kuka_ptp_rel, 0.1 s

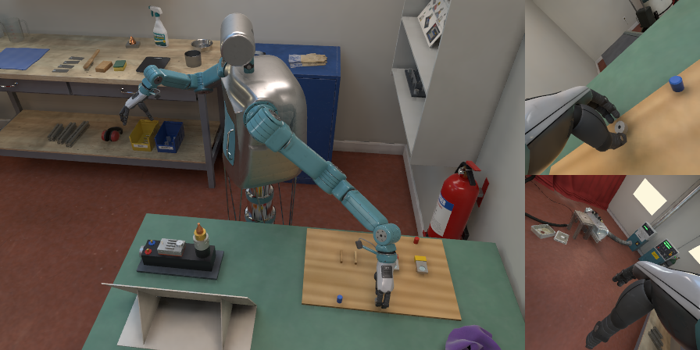R joints 29 47 -16 118 40 -90 30, 472 -315 249, 0 0 -100, 100 0 0, 96, tips 15 -12 123, 21 106 124, 4 106 125. L joints -43 12 98 60 69 -53 -44, -237 680 39, 0 0 -100, -27 -96 0, 30, tips 15 -25 125, 24 -69 125, 7 -69 126. Torso joints 451. Base. Camera 338 1417 1283, -19 -75 -64, -97 25 -1

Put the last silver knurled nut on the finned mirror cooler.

L: PTP_REL {A1 0.03, A2 0.11, A3 -0.01, A4 -0.23, A5 0.05, A6 0.06, A7 -0.14}
L: GRIP(30.0)
